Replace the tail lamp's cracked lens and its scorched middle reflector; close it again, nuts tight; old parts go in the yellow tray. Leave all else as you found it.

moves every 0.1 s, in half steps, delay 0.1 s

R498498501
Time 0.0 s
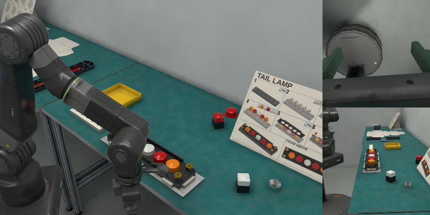C533 R478691405500600500515500401110e415576442

B502498504
B507494513
B513488525
B520483538
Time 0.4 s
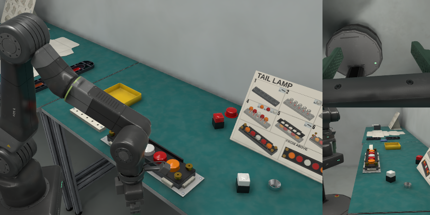C533 R481691406500600500517500401110e416576442

B527478550
B532474559
B536470567
B539468573
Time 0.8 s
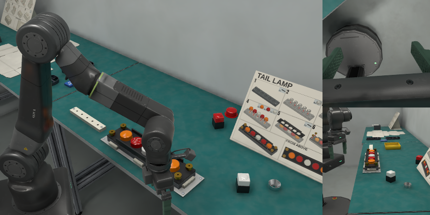C533 R500691417500600500532500405110e429576443

B542467576
B542467577
R499500502 B542468576
B540469573
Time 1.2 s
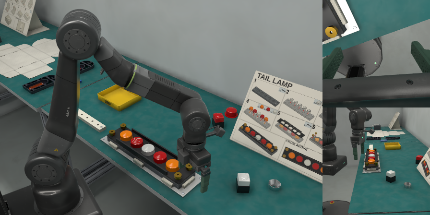C533 R525691439500600500553500415110e449576447

B536471567
B531474559
B526478550
B521483539
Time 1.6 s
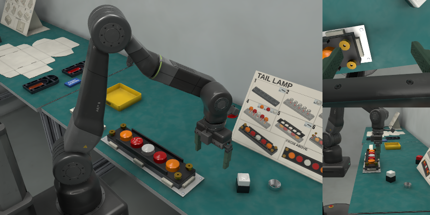C533 R541691461500600500568500427110e466576455

B514488527
B507494513
hold
hold
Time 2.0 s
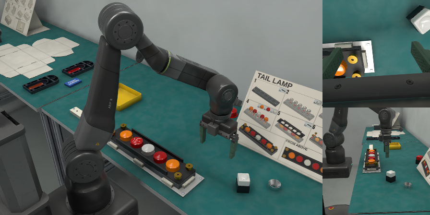C533 R546691470500600500573500432110e473576460

hold
hold
R494498500500526500500
R486496502500554500500
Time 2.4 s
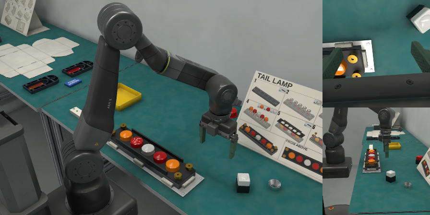C533 R545691470500600500568500426110e472576460

R480494503500580500500
R476494504500600500500
R474494503500612500500
R474494503500614500500
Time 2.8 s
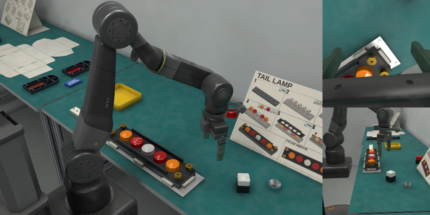C533 R541690471500600500515500401110e470575459

R476494502500614500500
R476494502500614500500
R476494502500614500500
R474494505500614500500
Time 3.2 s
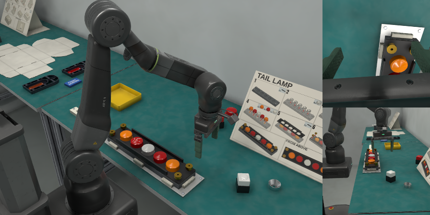C533 R536689471500600500428500430110e464573458

R474494505500614500500
R476494502500614500500
R476494502500614500500
R476494502500612500500
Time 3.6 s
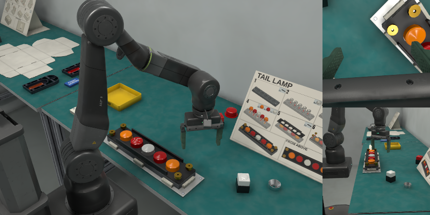C533 R531688472500600500400500508110e460572457

R476494502500608500500
R478496502500598500500
R484496502500576500500
R490498503500550500500
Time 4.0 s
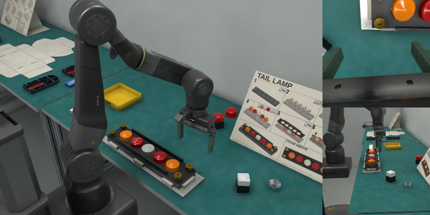C533 R527687472500600500425500567110e457571456

R494500502500526500500
R496502501
hold
hold
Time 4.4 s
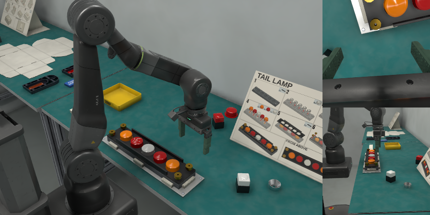C533 R526688473500600500438500578110e456571456

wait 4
R498500499
hold
hold
hold
R490514492500500500460
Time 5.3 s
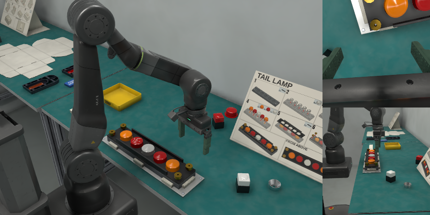C533 R526688473500600500438500578110e456571456

R480532487500500500460
R482554488500500500460
R490566492
R495558495500498500460
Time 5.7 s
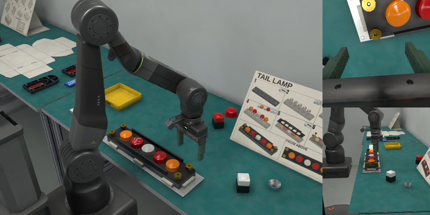C533 R523696471500600500437500578081e458571457

R498540499499498498470
R498522501
R498510501
hold
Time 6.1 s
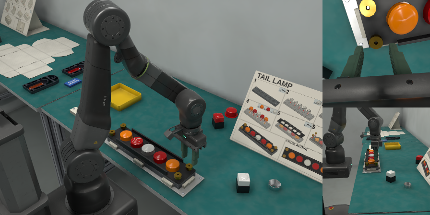C533 R522704470500600500437501577041e465573460

hold
hold
R498512499
R498526499
R500534500501500502500
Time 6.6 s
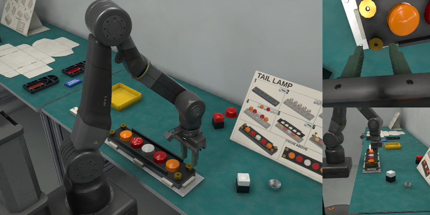C533 R522706470500600500437501577041e466574461

R500532500
R500528500
R498520499
hold
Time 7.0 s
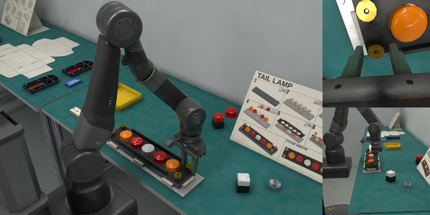C533 R522713470499600500437500577041e473577464

hold
R498500501500500500460
R498500501
hold
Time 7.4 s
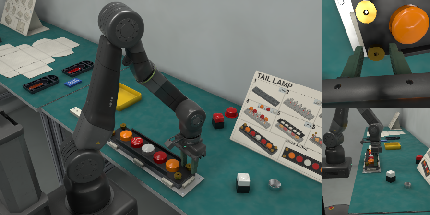C533 R522714470499600500437500577041e473577464

hold
hold
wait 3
R498498501501454498500
R498498501501408498500
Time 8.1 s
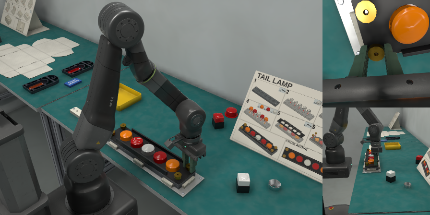C533 R522714470499600500437500577025e473577464

R498498501500388500500
R498498501500388500500
R500498500500388500500
R500498500500388500500
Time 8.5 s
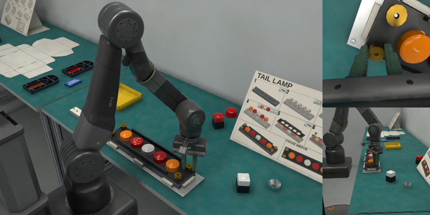C533 R522714470500600500401500514025e473577464

R498498501500388500500
R498498501500388500500
R498498501500388500500
R498498501500388500500
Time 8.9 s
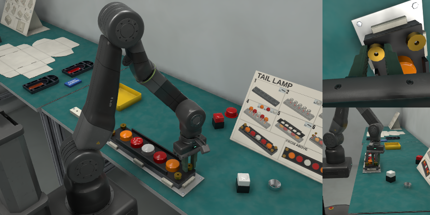C533 R522714470500600500423500436025e473577464

R498498501502388499500
R498498501502388499500
R498498501502388499500
R498498501502388499500
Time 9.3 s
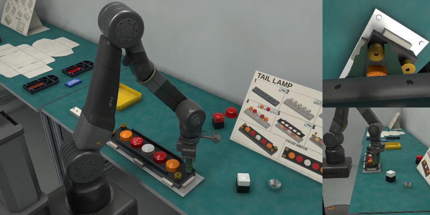C533 R522714470500600500495500400025e473577464

R498498501502388499500
R498498501502388499500
R498498501500388500500
R498498501500388500500
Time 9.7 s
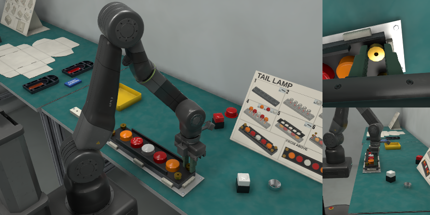C533 R522714470500600500570500429025e473577464

R498498501500388500500
R498498501500386500500
R498498501502386499500
R498498501502388499500
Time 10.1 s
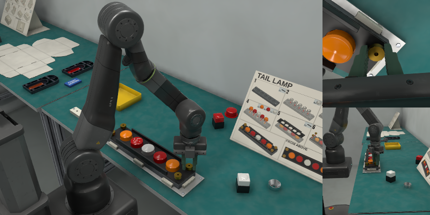C533 R522714470500600500600500505025e473577464

R498498501500388500500
R500498500499388498500
R500498500499388498500
R498498501500388500500
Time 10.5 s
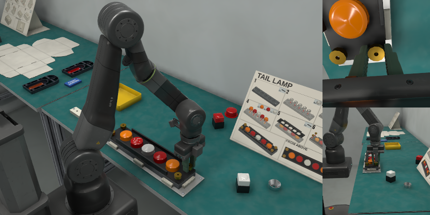C533 R522713470500600500564500577025e473577464

R498498501502388499500
R498498501502396499510
R498498501502434499507
R498498501502474499500
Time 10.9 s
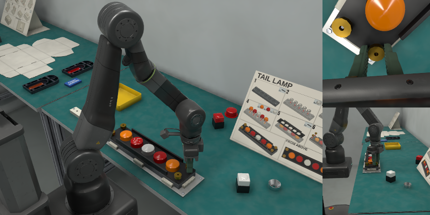C533 R522713470500600500488500599025e473577464

hold
R500500500500508500500
R500500500500548500500
R498500501500590500500
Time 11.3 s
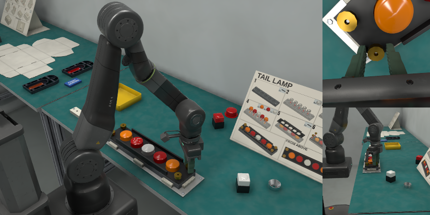C533 R522713470500600500483500599032e473577464

R498498499500608500500
R498498499500612500500
R500500500500612500500
R500500500500612500500
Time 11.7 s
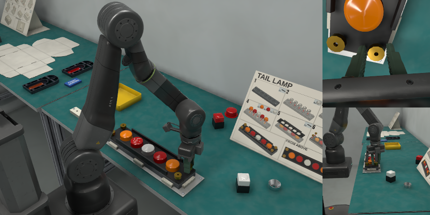C533 R522713470500600500550500587032e473577464

R498498501500612500500
R498498499500612500500
R498500501500612500500
R498500501500614500500
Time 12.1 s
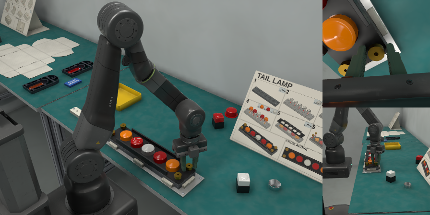C533 R522713470500600500598500522032e473576464

R498500501500614500500
R500498500500612500500
R500498500500612500500
R498498499500612500500
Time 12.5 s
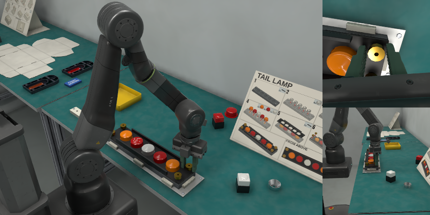C533 R522713470500600500581500442032e473577464

R498500499500612500500
R498500501502612499500
R500500500502612499500
R498498501501612502500
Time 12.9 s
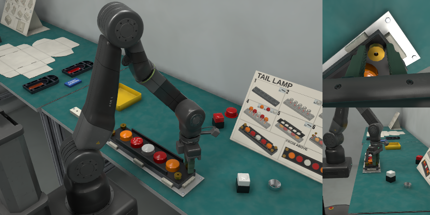C533 R522713470500600500512500401032e473577464

R498498501501612502500
R498500501500612500500
R499500498500612500500
R499500498500612500500
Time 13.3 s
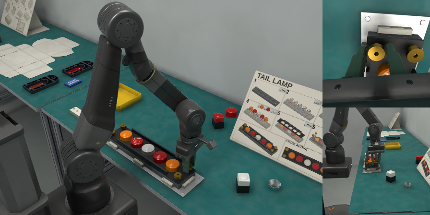C533 R522713470500600500434500424032e473577464

R498498501500614500500
R498498501500606500500
R498498501500566500500
R500500500500524500500
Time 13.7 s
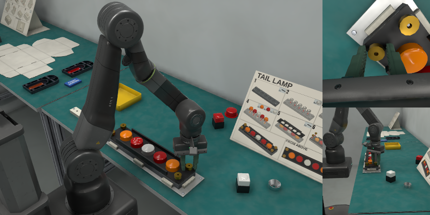C533 R522713470500600500400500496032e473577464

hold
R498500499500500500468
hold
hold
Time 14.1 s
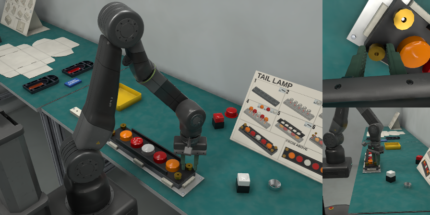C533 R522713470500600500400500507032e473577464

hold
hold
hold
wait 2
R500498500500454500500
